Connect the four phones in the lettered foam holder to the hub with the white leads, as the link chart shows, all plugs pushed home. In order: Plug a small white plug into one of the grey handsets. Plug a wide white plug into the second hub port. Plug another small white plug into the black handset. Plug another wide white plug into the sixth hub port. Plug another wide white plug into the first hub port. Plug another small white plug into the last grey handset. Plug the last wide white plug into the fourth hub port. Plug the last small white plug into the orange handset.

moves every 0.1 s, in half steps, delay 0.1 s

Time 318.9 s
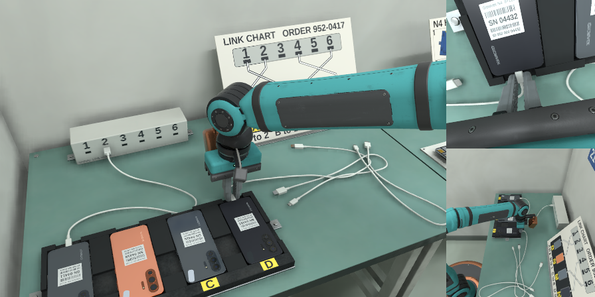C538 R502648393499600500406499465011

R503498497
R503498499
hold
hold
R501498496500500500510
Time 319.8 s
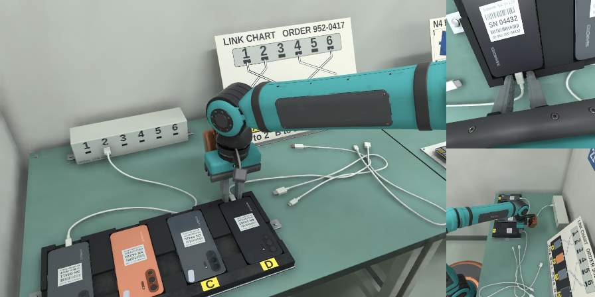C538 R502648393500600499406499465021

R506458502
R521436506502492501513
R544428514504476501500
R563438520507454503500
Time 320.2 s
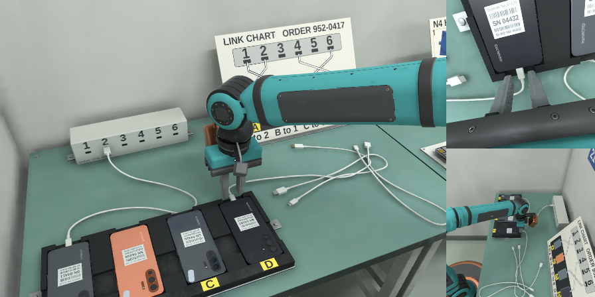C538 R503643393500600499407499464034

R569456522512434507500
R564476520513420509500
R557486519514412511500
R553492517513410513500
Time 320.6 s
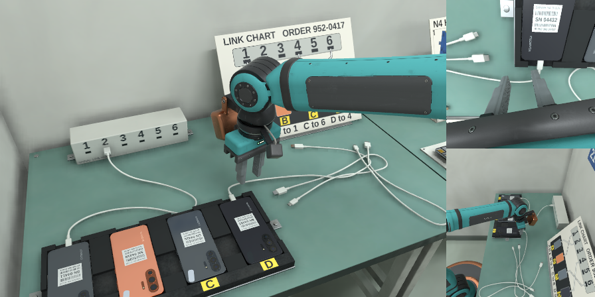C538 R512635397496600504422499437034

R551494515511410514500
R550494513509410516500
R548496512507410517500
R550498512505412517500
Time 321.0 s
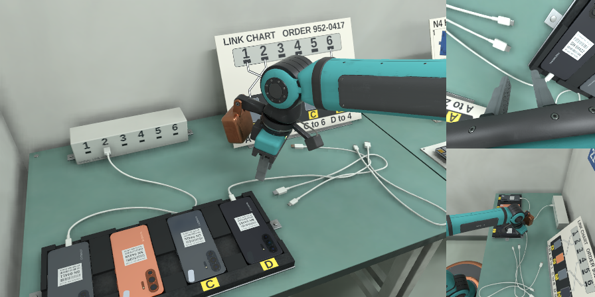C538 R520634400486599505462500407034

R553502513503412518500
R552510511500416518500
R546522507498422516500
R534526506499440512500
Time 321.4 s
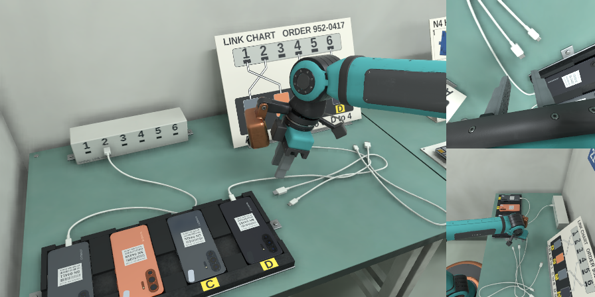C538 R529635402475597497511500401034

R520520502499464506500
hold
hold
hold
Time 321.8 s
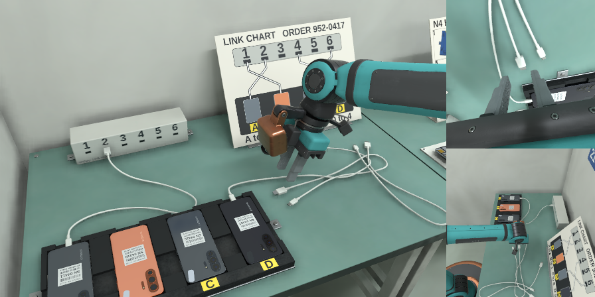C538 R533638403472595489536500407034

hold
R500516496500496500492
R500534496500490500500
R498552495500488500500
R500556496500490500500
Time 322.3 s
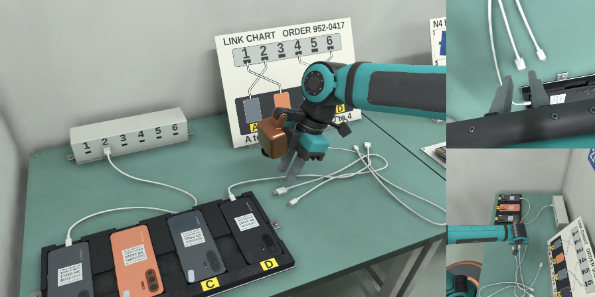C538 R533641402472595489539500408026

R500550496
R501538498
R501524498
hold
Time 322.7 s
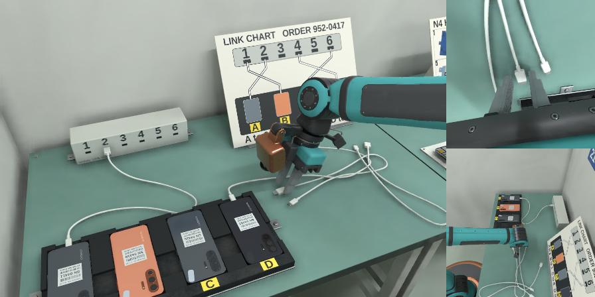C538 R532649402473595487543500409026

hold
hold
R501496498500500500474
hold
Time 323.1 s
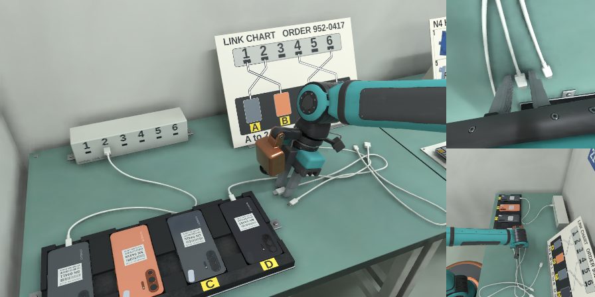C538 R532651402473595487543500409026

hold
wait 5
R501500498
hold
hold
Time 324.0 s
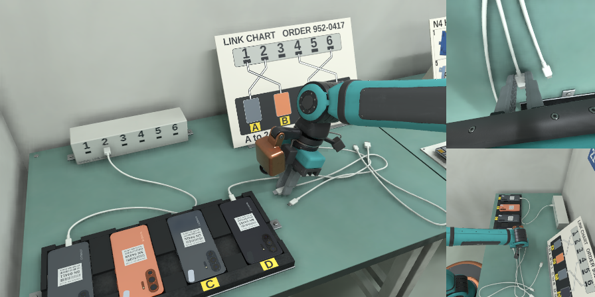C538 R532651402473595487543500409015

hold
R498468499500506500500
R492440503500516500500
R475420511500542500500
R457422519500566500500
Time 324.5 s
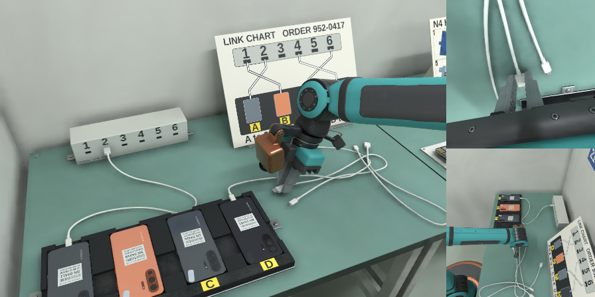C538 R532647402473595488540500408015

R440440525500584500500
R431460528500592500500
R430478529502596502500
R430488530502598502500
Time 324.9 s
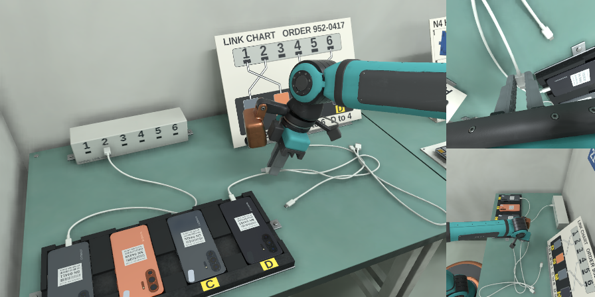C538 R524637406471596499500499400015

R431494530502598502500
R432496530501598502500
R430498529501596502500
R426498529501596502500
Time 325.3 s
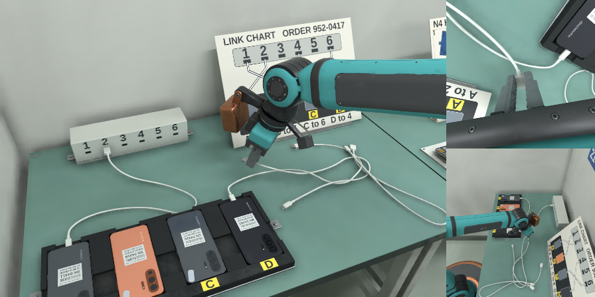C538 R512636411475596515448500415015

R413496533501592502500
R398498539501584501500
R376500546502560501500
R361502554
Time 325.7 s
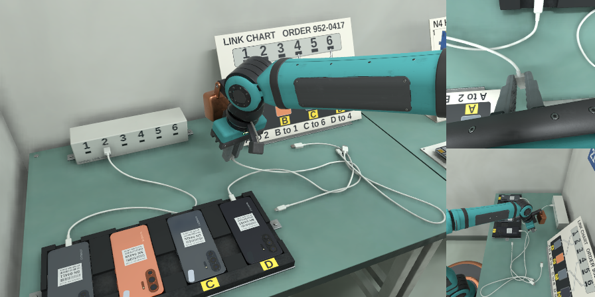C538 R499636416486596526412500452015

R365512559
R385520564
R421526558
R453524546
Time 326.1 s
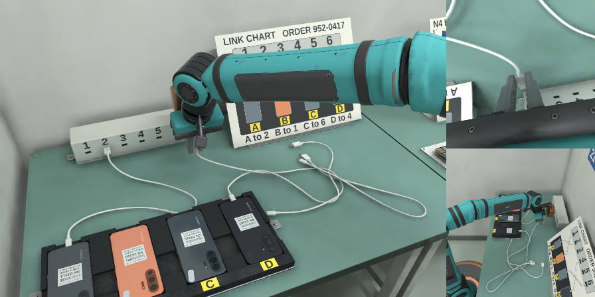C538 R477638426490595528406500465015

R481516529
hold
hold
hold
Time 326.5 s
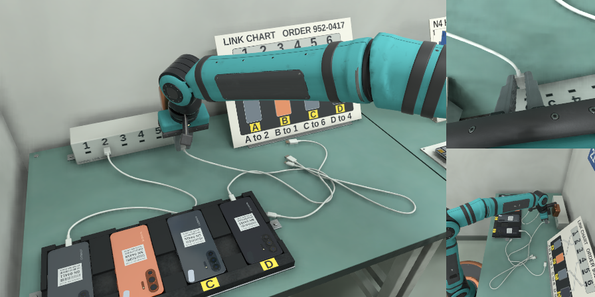C538 R471641432489595528406500465015

hold
hold
R494504517500504500500
R487508536500508500500
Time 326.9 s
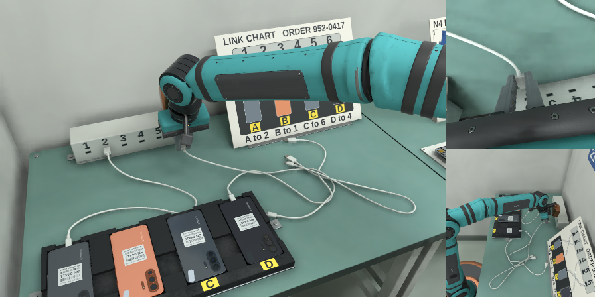C538 R471641432489595528406500465015

R481510551500512500500
R481508553500512500500
R485502544
R490500532
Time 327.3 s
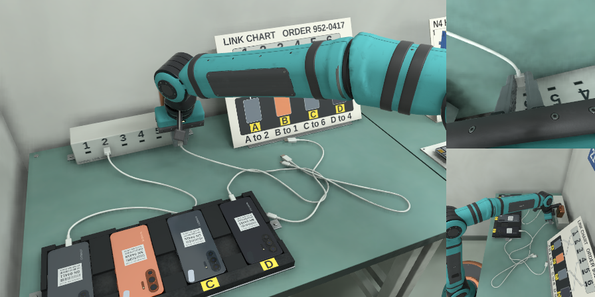C538 R468643440491595528405500470015

R493498523502502501500
R495496517
R495496511
R494496505
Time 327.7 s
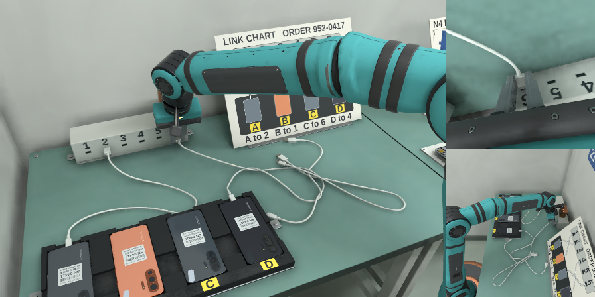C538 R467643444491595529404500471015

R496498501
R496498501500496500500
R499498502499490502500
R501498504499486502500
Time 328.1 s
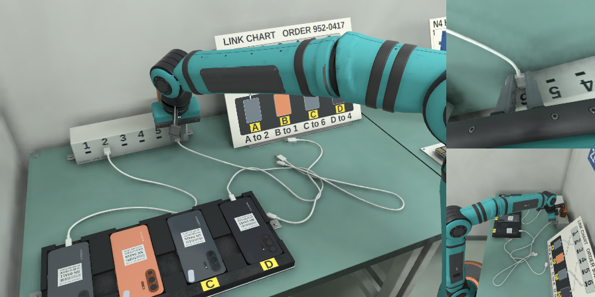C538 R466643444492595529404501471015

R500498506501488502500
hold
hold
R499498504
